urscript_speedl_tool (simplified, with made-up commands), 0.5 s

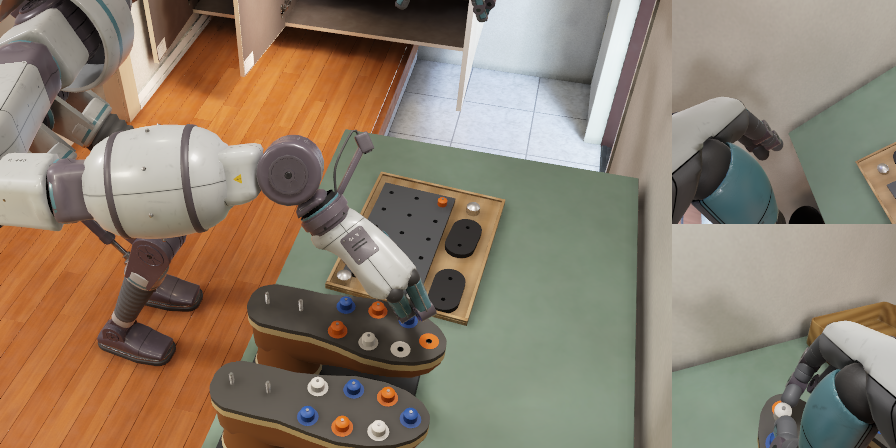R 101 842 731, 39 91 14, 46 -7 -88, 3, tips 24 41 133, 27 72 135, 9 56 78. L 187 706 1304, 0 100 0, -97 0 26, 119, tips 22 14 152, 30 -130 154, 6 -130 154. Base. Camera 1052, 0 69 73, 100 0 0

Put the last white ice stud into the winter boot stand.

right: speedl(in_tool([-0.091, 0.049, -0.026, 0.01, 0.01, 0.28]), a=5)
right: rq_move(255)
right: set_thumb([0.000, 0.000, 0.000])
right: set_index([0.000, 0.000, 0.000])
right: set_middle([0.000, 0.000, 0.000])
left: speedl(in_tool([0.000, 0.000, 0.000, 0.00, 0.00, 0.00]), a=5)
left: rq_move(0)
left: set_thumb([0.000, 0.000, 0.000])
left: set_index([0.000, 0.000, 0.000])
left: set_middle([0.000, 0.000, 0.000])
set_base([0.000, 0.000, 0.000])
